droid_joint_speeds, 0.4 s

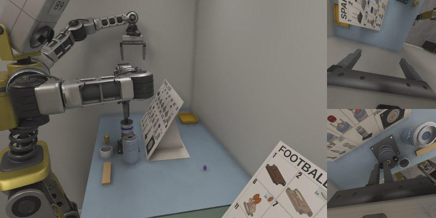R joints 92 12 -91 96 -88 89 118, 395 18 1017, 0 0 -100, -57 -82 0, 12. L joints 129 26 -128 48 -52 101 -91, 547 281 1241, 0 0 -100, -96 27 0, 110. Torso joints 468. Base. Camera 87 -863 1397, 47 81 -35, 87 -50 1

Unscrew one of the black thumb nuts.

[-0.02, 0.00, 0.03, 0.00, -0.02, 0.03, -2.21, 1.00, 0.00, 0.00, 0.00, 0.01, 0.00, 0.00, 0.01, 0.00, 0.000, 0.000, 0.000, 0.000]
